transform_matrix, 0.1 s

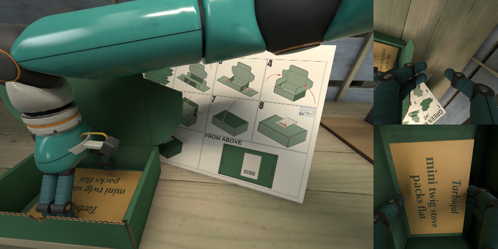R 435 78 801, 0 0 -100, -91 41 0, 104, tips 0 -63 146, 12 58 147, -12 58 147. L 598 194 1067, 36 -24 -90, 93 0 38, 30, tips 0 24 146, 12 -23 146, -12 -23 147. Base. Head -20 30. Camera 193 -31 1060, 81 -30 -50, -34 -94 0
right matrix: -0.411 -0.912 0.003 0.435 -0.912 0.411 -0.002 0.078 0.001 -0.004 -1.000 0.801; gripper: 0.104; thumb: 0.000 -0.063 0.146; index: 0.012 0.058 0.147; middle: -0.012 0.058 0.147
left matrix: 0.091 0.927 0.364 0.598 0.970 0.000 -0.244 0.194 -0.226 0.375 -0.899 1.067; gripper: 0.030; thumb: 0.000 0.024 0.146; index: 0.012 -0.023 0.146; middle: -0.012 -0.023 0.147
base: 0.000 0.000 0.000
head: -0.349 0.526

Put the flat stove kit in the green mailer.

right matrix: -0.411 -0.912 0.004 0.435 -0.912 0.411 -0.001 0.078 -0.001 -0.004 -1.000 0.800; gripper: 0.089; thumb: 0.000 -0.041 0.148; index: 0.012 0.040 0.148; middle: -0.012 0.040 0.148
left matrix: 0.091 0.927 0.365 0.598 0.970 0.000 -0.244 0.194 -0.226 0.376 -0.899 1.067; index: 0.012 -0.023 0.147
